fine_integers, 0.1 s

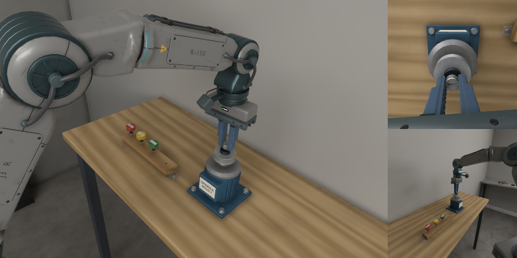R 288 -501 1032, 1 -3 -100, 76 65 -1, 16. Base. Camera -243 -315 1437, 82 -16 -55, -15 -99 5
28813,-50069,103236,13043,28384,-347,1607,0,0,0

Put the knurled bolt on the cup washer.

28655,-50008,103024,19955,24062,-104,49,-4,1,3
